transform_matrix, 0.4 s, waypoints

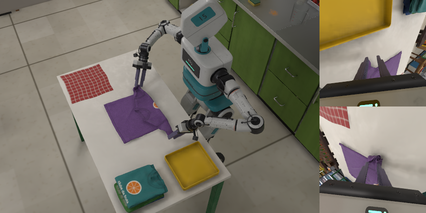R 402 -238 850, 45 46 -76, -87 1 -50, 32. L 406 255 849, 47 -38 -80, 86 0 50, 32. Base. Camera 1002 1268 2557, -29 -57 -77, -89 46 -1
right matrix: 0.223 -0.865 0.449 0.402 -0.886 0.012 0.464 -0.238 -0.407 -0.501 -0.764 0.850; gripper: 0.032
left matrix: 0.193 0.864 0.465 0.406 0.927 -0.004 -0.376 0.255 -0.323 0.504 -0.801 0.849; gripper: 0.032
base: 0.000 0.000 0.000

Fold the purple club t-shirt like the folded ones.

right matrix: 0.224 -0.866 0.447 0.402 -0.885 0.011 0.465 -0.268 -0.407 -0.500 -0.764 0.921
left matrix: 0.194 0.864 0.465 0.405 0.926 -0.005 -0.378 0.280 -0.324 0.503 -0.801 0.923
